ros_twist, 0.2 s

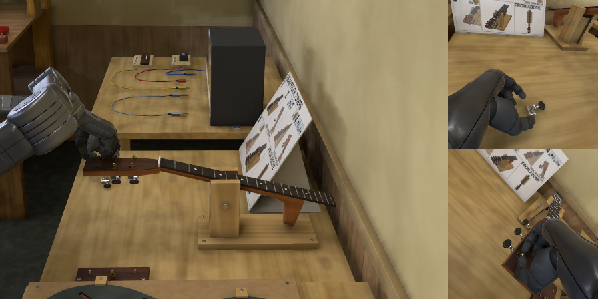R 468 55 194, -1 1 -100, 100 -1 -1, 2, tips 17 34 107, 18 57 108, 7 44 66, -10 42 59, -22 40 53. L 512 353 43, -12 -69 -72, -99 17 0, 21, tips 15 -22 124, 15 -72 126, 6 -44 74, -10 -40 66, -21 -39 59. Base. Camera 295 -1468 865, 28 88 -39, 96 -30 2

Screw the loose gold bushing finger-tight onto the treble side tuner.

right_twist: {linear: {x: -0.010, y: 0.001, z: 0.000}, angular: {x: 0.01, y: -0.02, z: -1.63}}
right_gripper: {position: 0.000}
right_thumb: {thumb_x: 0.000, thumb_y: 0.005, thumb_z: -0.005}
right_index: {index_x: -0.001, index_y: -0.005, index_z: -0.005}
right_middle: {middle_x: 0.000, middle_y: 0.000, middle_z: 0.000}
right_ring: {ring_x: 0.000, ring_y: 0.002, ring_z: -0.005}
right_little: {little_x: -0.002, little_y: 0.003, little_z: -0.005}
left_twist: {linear: {x: 0.002, y: 0.000, z: 0.003}, angular: {x: 0.00, y: 0.00, z: 0.00}}
left_gripper: {position: 0.021}
left_thumb: {thumb_x: 0.000, thumb_y: 0.000, thumb_z: 0.000}
left_index: {index_x: 0.000, index_y: 0.000, index_z: 0.000}
left_middle: {middle_x: 0.000, middle_y: 0.000, middle_z: 0.000}
left_ring: {ring_x: 0.000, ring_y: 0.000, ring_z: 0.000}
left_little: {little_x: 0.000, little_y: 0.000, little_z: 0.000}
cmd_vel: {linear: {x: 0.000, y: 0.000}, angular: {z: 0.00}}
